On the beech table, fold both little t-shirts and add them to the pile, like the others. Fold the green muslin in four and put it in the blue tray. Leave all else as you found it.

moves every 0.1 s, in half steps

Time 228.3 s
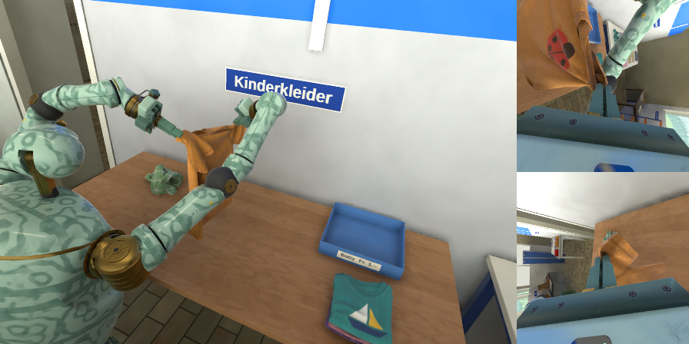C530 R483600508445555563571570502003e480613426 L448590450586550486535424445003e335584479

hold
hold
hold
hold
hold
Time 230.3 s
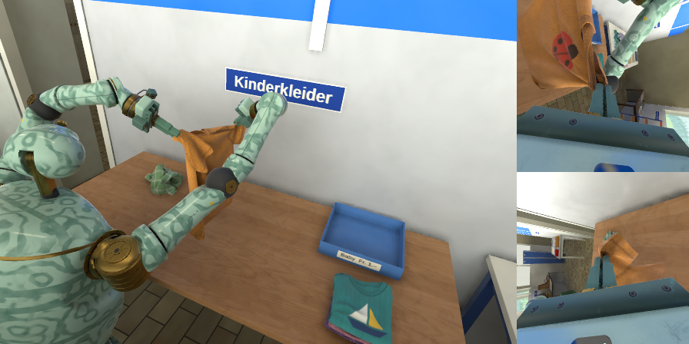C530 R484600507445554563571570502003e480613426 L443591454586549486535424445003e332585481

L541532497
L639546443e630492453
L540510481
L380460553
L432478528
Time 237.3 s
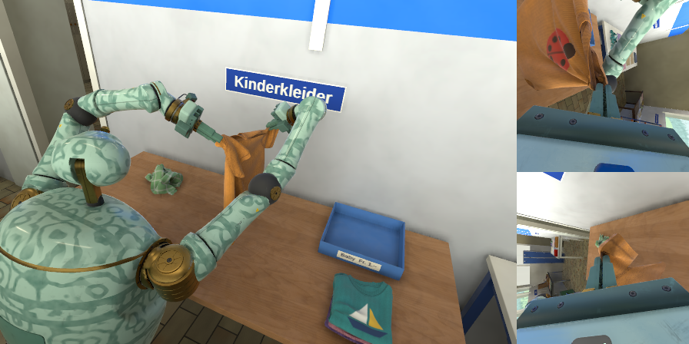C530 R513600503444555563571570502003e510613421 L477590445586550486535424445003e364585474

hold
R516524480498504496500 L528526473498500499500
R533550462494506491500 L557552449496502499500
R540564457494506491500 L563562444494502501500
R528562463493506493500 L545560453
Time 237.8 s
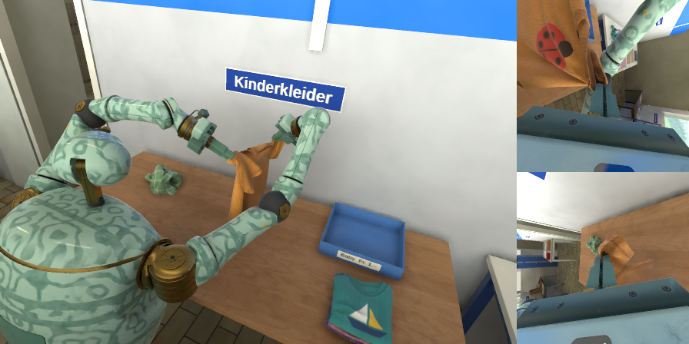C530 R520610496451559563575566496003e518625417 L488600437585550484535423447003e373585471

R511558474491506492500 L521558463496500499500
R500556478491504492500 L505556472496500499500
R494556484492504494500 L493556483494502501500
R487554491492504494500 L481556489496502502500e484494501
R471550499490504493500 L464552499497500505500e472490502
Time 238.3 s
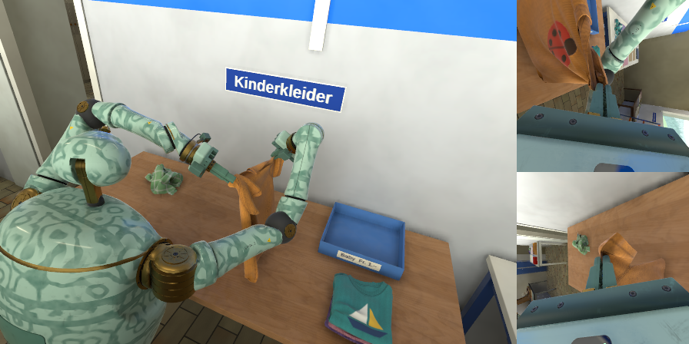C530 R520624492457566561578561489003e523639412 L488615431585549482535421450003e375584470

R455548505489506495500 L447548507497498508500e462494510
R439546514489508495500 L432548514496496512500
R430546520490508493500 L423548520499496516500
R424546523490508493500e478530521 L418550524499496516500
R424546523491506496500e476530525 L420552525497496518500
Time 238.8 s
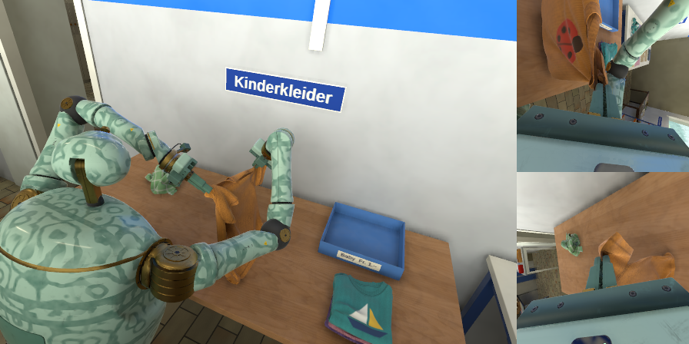C530 R501638496466575557581554476003e521648414 L468629436579559484546424453003e361584474

R429550521492506497500e478528521 L425554524499496519500
R436554522493506495500e477530518 L431558523499496519500
R438556520493506495500e472532519 L432562521499496519500
R436558519492504497500 L430564520498496520500
R435560520494504498500 L432564521498496520500
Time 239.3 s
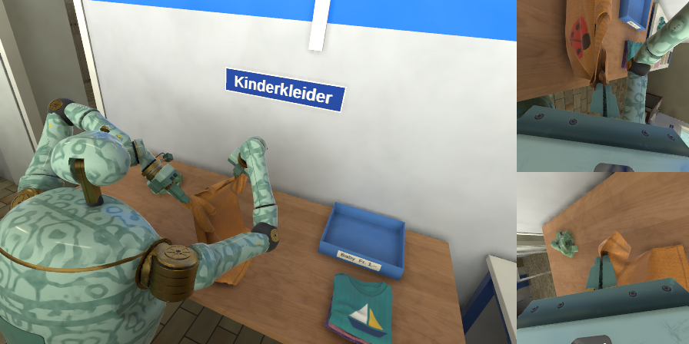C530 R483654502471580552581550468003e514656420 L449646442569571485560433457003e348588478

R436562522495504497500 L434566522500496522500
R438560520495504497500 L434566522500498522500
R438562520494504498500 L434566522498498520500
R436562522496504499500e456534521 L432566524498498520500
R435564523494504498500e451534522 L432568524498498520500
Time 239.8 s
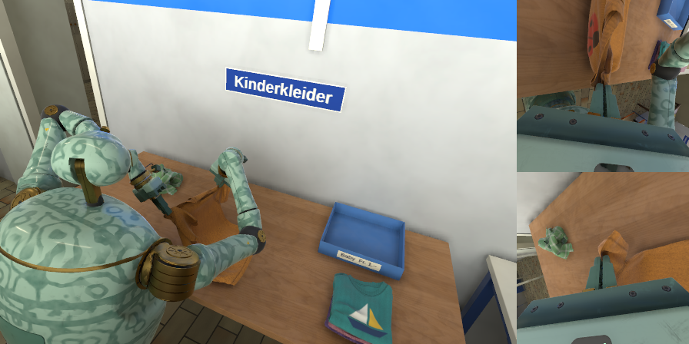C530 R466671508475584549581546463003e504665425 L431664449555582485572444459003e338595482

R435564523494504498500 L431568523498498520500
R435562523495504497500 L430568524497498522500
R435562523497504498500 L432568524495498521500
R435562523496504499500 L434566525496500519500
R438560523496504499500 L435564523498500520500
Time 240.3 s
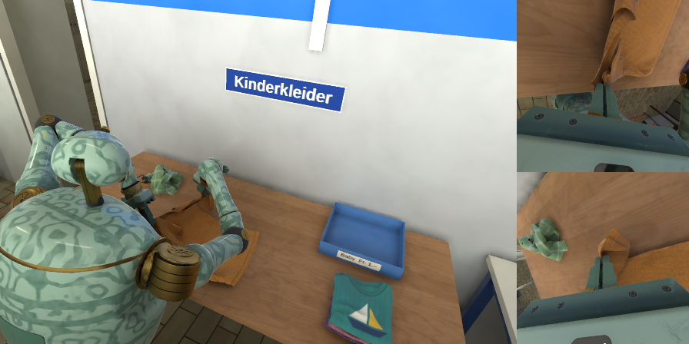C530 R448689514478587545580542458003e490672430 L412683455540590482581456462003e327606486

R441556522497504501500 L438562523498500520500
R445554520497504501500 L441562522498500520500e477536506
R445552520497504501500 L441560522498500520500e477546506
R446550521497504501500 L442556523500500522500e475550507
R448548522499504502500 L445554523500502522500e475556505
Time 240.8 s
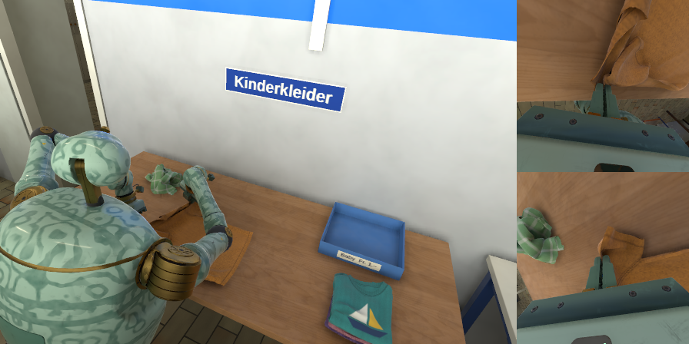C530 R433703520480588542578541453003e477674433 L396699461522595480588471462003e319618487

R453542519500504500500 L449550521499502519500e477550501
R460536516500502500500 L454546517499500516500e484536499
R466528510 L462538513500500514500e486528500
R474520509 L470532511502502511500e493528500
R487510505 L483518507501502506500e491516499
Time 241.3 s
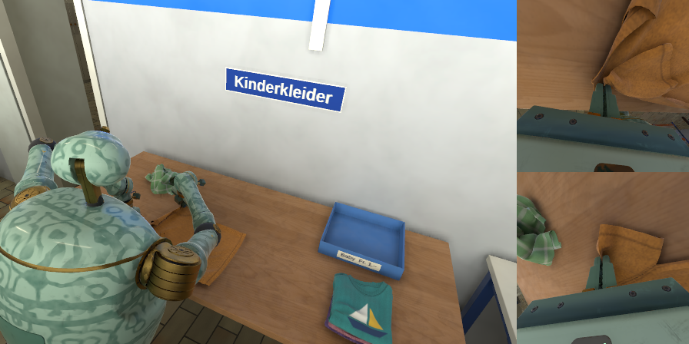C530 R423712524480588542578541452003e467674435 L386710465510597479590482461003e314628487

L493504503501500503500e496506499
hold
hold
R500500500
R498500499500502500500
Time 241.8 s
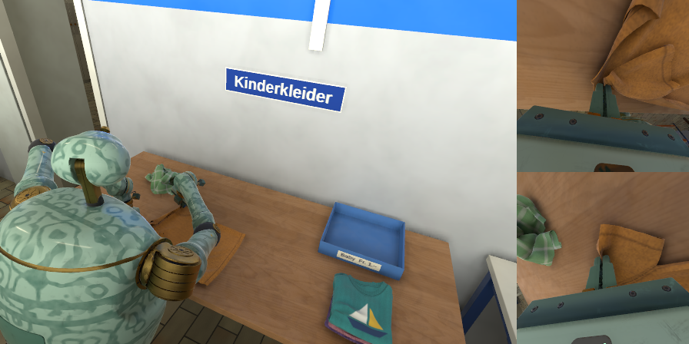C530 R423712524480588543578541452003e466673436 L385710466510597479591483461003e314629487

L502500497
L505502496
L506502499
L503500499
hold
hold
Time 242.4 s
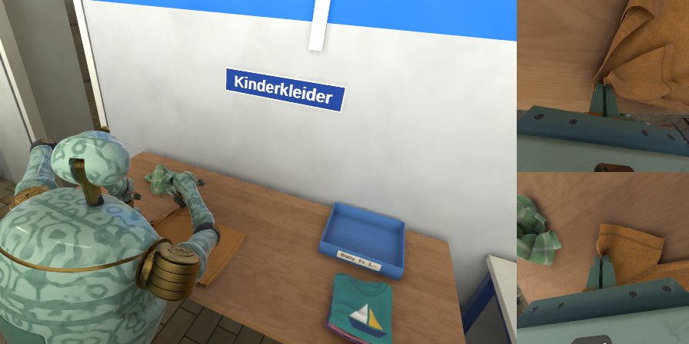C530 R423712524480588543577541452003e466674436 L386711465510597479591483461003e315629487

hold
hold
R499496502500500500526 L498498499500500500528
R497496505 L497498501
R494494505 L496498502
R492492504 L495498504
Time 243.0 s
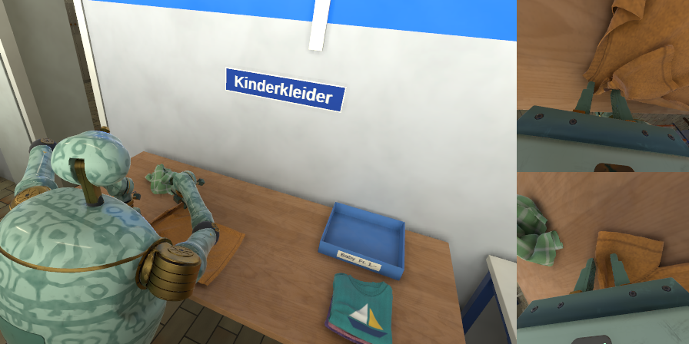C530 R423711524480588543577541452029e465672436 L386711466510597479591483461031e315629487

R489492505 L491496506
R487492508 L487494508
R491488506 L483490510
R497484501498498499500 L483484515500502500500
R508474491499496497500 L486474520503506499500
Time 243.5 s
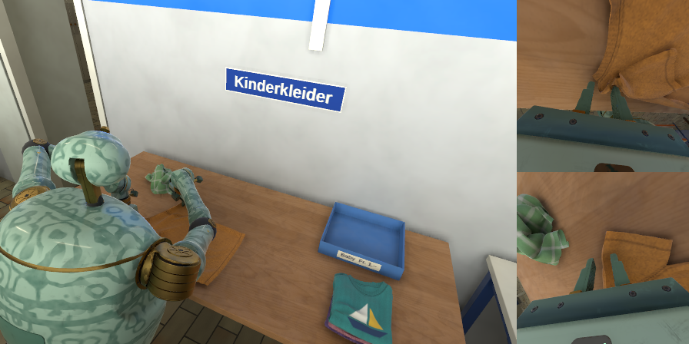C530 R420709526480589542578540452029e463670438 L382708469510597479590483461031e310629484

R520464485499494494500 L488464524506510499500
R533454477496492492500 L492454529508516498500
R543444469495490489500 L494446533509520497500
R556434461495486487500 L498438535512524496500
R561432457494486488500 L499436536512526496500
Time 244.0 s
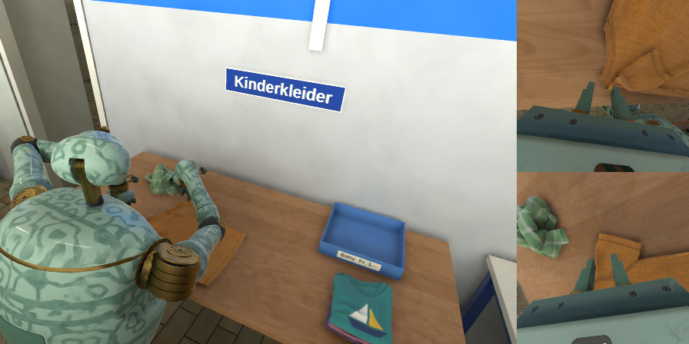C530 R428698520483591539584534457029e472669437 L380697476510598484584483448031e305624480

R542454471494492491500 L501458523508518498500
L500486507503506499500
R501498498
L500500500
hold
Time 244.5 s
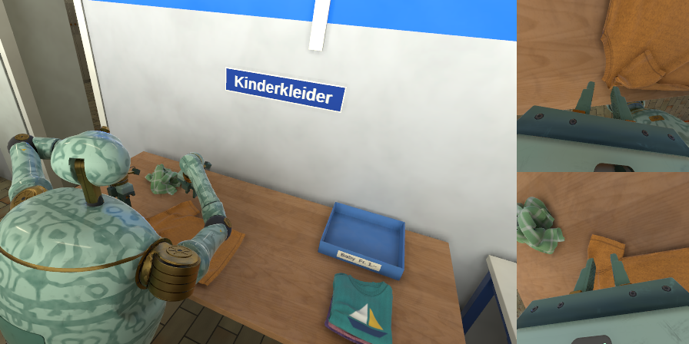C530 R435690516486592535587528461029e476667437 L380690480510599488578485439031e304623479

R498498499e520480502
R497498501500498500500e537462503
Re541452504
R499500497e539448503
Re534446504
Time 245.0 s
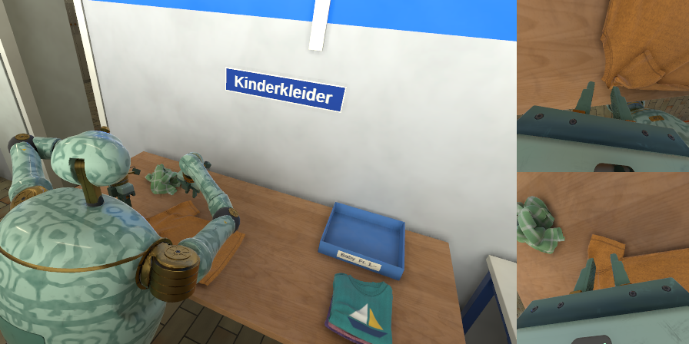C530 R435690516486592536588528461029e483657438 L380690480510599488578485439031e304622479

R499498497e528444502
Re520446502
hold
hold
hold
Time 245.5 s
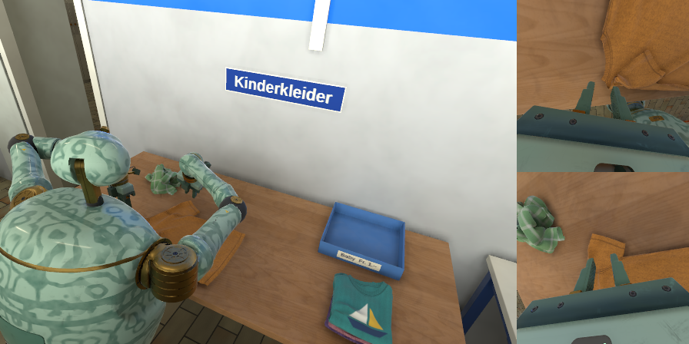C530 R435690516486592536588528461029e487647439 L380690480510599488578485439031e304622479

hold
B499495500
B496483501
B492470502
B489460502
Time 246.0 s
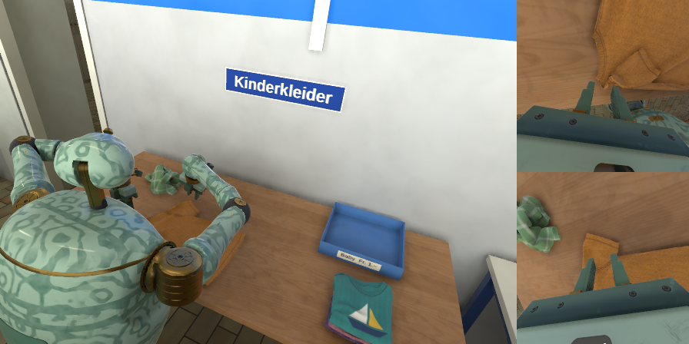C530 R440690512486593535588528461029e493648435 L385690476510599488578484439031e310622475

B488455502
B489455502
B490461502
B493472501
B496485500
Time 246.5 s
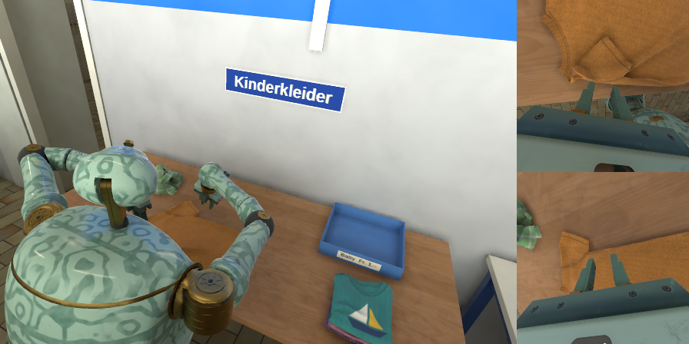C530 R457690497486592536588528462029e509648421 L402690461510599488578485440031e326622460

hold
hold
hold
hold
hold
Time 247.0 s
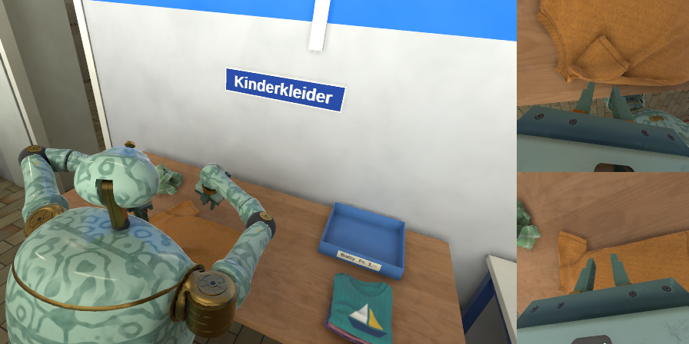C530 R458690497486592535588528462029e510648420 L403690461510599488578485440031e327622459

hold
R510498468497486493516 L502502504502506501504
R521496434495472489500 L505506506502510501500
R526496423494466488500 L508506506502512501500
R525496425494466488500 L505506506504512501500
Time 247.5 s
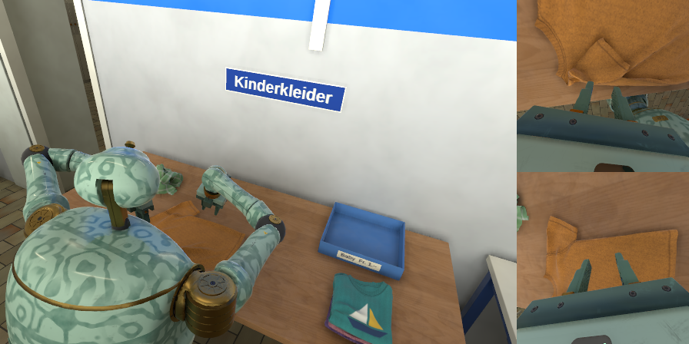C530 R461689486486594531595522476045e519647417 L404691462508599488575486435035e329623461

R521496427495466487500 L504508508504512501500
R521498427493466485500 L504508508504512501500
R520498429492466487500 L506506509503512502500
R518498432494468488500 L506506509502512501500
R516498435494468488500 L507506507503512499500
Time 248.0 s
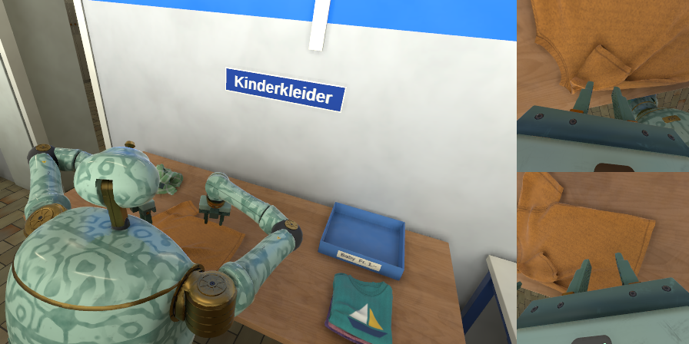C530 R467689468489597523599510506045e530646410 L405694465506599490567489426035e332623463

R513500439494468488500 L504508508504512501500
R511500439494468488500 L504506508504512501500
R508498442495468489500 L507506507502510501500
R506498446495470489500 L507506507502510501500
R502500448494470491500 L504508508504512501500
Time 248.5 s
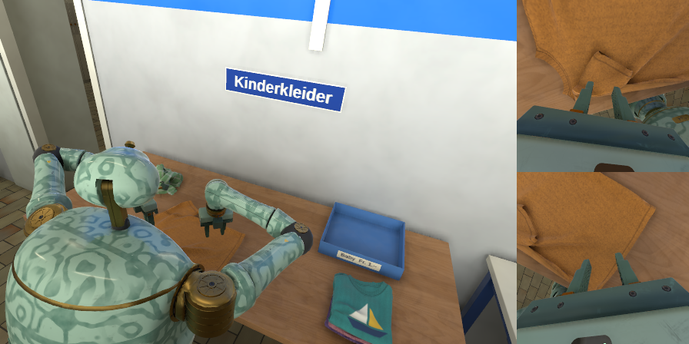C530 R470689454492598517595502532045e536643405 L407695467505600492559491420035e334624465

R497500452494470491500 L504508508504512501500
R493500454496470492500e502502497 L506508509503512502500
R494504457497472491500 L506506509503512502500
R495508458496472492500 L505506506503512499500
R492510458497472493500 L504506508503512499500
